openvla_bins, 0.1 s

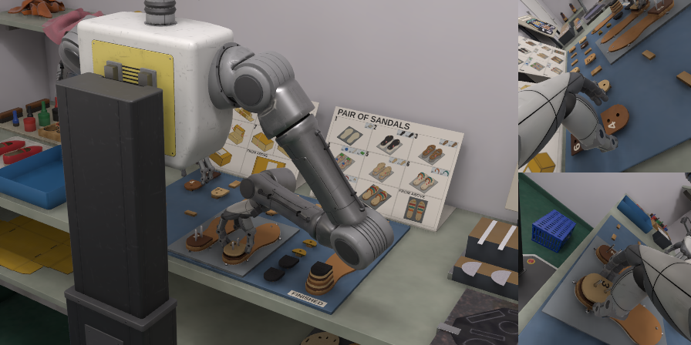R -60 192 1864, -2 91 42, -84 -24 48, 49, tips 13 17 134, 26 82 135, 7 82 135, -11 46 60. L -210 13 2267, -3 91 41, -85 -24 47, 71, tips 11 -7 134, 26 -94 136, 7 -95 136, -11 -43 71. Base. Camera 989, 3 -91 -41

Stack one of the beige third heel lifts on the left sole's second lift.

128 128 128 128 128 128 84 128 128 128 128 128 128 128 128 128 128 128 128 128 128 128 128 128 128 177 128 128 128 128 128 128 128 128 128 128 128 128 128 128 128
